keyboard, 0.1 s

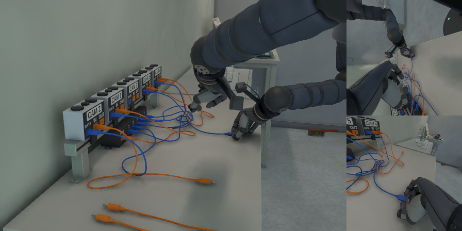R 195 400 1020, -47 88 9, 10 -5 99, 11, tips 18 29 106, 18 65 107, 7 44 75, -10 40 66, -22 39 60. L 71 243 806, -44 74 51, -76 0 -65, 12, tips 18 -28 106, 18 -66 108, 6 -43 74, -10 -40 66, -22 -39 59. Base. Camera 397, 0 31 95, 100 -1 0

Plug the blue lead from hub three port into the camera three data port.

L> x1
